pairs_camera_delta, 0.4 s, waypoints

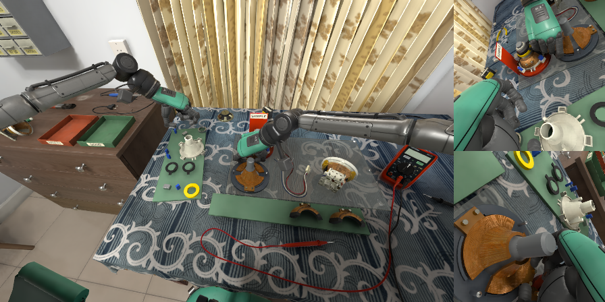R 82 34 585, 18 45 88, -98 5 18, 14, tips 18 27 108, 18 67 109, 6 45 63, -10 43 56, -22 42 51. L -145 -82 570, 7 68 73, -99 12 -2, 24, tips 17 -20 107, 17 -74 108, 6 -43 74, -10 -40 66, -21 -39 59. Base. Head 18 36. Camera 473, -6 -68 -73

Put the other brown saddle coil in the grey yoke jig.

R: position x=+1 y=+2 z=+3 rotation rx=+0.0 ry=+0.2 rz=-0.1 grip=+1 thumb thumb_x=+0 thumb_y=-1 thumb_z=+0 index index_x=+0 index_y=+1 index_z=+0 middle middle_x=+0 middle_y=+0 middle_z=+0 ring ring_x=+0 ring_y=+0 ring_z=+0 little little_x=+0 little_y=+0 little_z=+0 | L: position x=+0 y=+0 z=+1 thumb thumb_x=+0 thumb_y=+0 thumb_z=+0 index index_x=+0 index_y=+0 index_z=+0 middle middle_x=+0 middle_y=+0 middle_z=-1 ring ring_x=+0 ring_y=+0 ring_z=+0 little little_x=+0 little_y=+0 little_z=-1 | base forward=+0 left=+0 turn_left=+0.0
